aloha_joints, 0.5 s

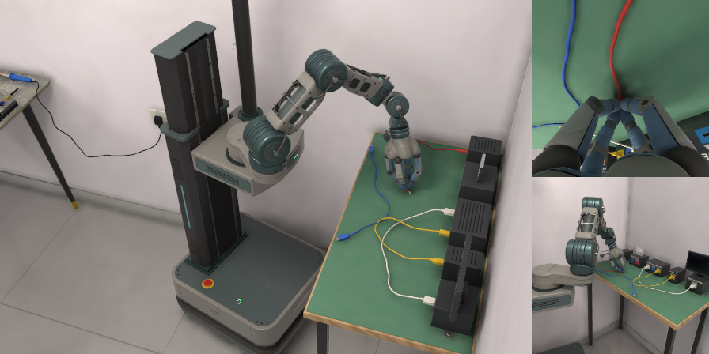R joints 31 -92 40 95 33 43 26, 531 194 26, 33 -23 -91, 93 22 29, 0, tips 0 -11 159, 13 0 159, 0 8 157, -8 0 158. Torso joints 521. Camera 1088 -1202 1401, -47 58 -67, 81 59 -6
[0.545, -1.597, 0.693, 1.656, 0.584, 0.742, 0.455, 0.00, 0.000, -0.011, 0.159, 0.013, 0.000, 0.159, 0.000, 0.008, 0.157, -0.008, 0.000, 0.158, 0.521]

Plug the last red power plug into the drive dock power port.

[0.544, -1.597, 0.659, 1.665, 0.592, 0.753, 0.416, 0.00, 0.000, 0.020, 0.138, -0.029, 0.000, 0.126, 0.000, -0.029, 0.127, 0.031, 0.000, 0.126, 0.521]
